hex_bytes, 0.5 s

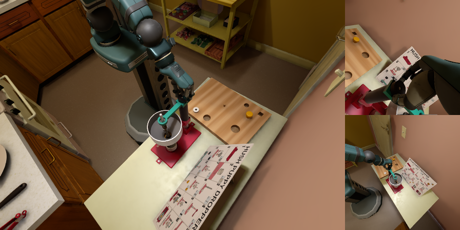R -20 498 380, -7 99 -9, 75 0 -66, 16, tips 12 25 124, 17 68 125, 7 44 63. Base. Camera 788, -10 85 52, 99 11 0

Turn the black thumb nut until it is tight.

7FA7FF7FC8108D5940FF582A8047FC800800800800800800800800800
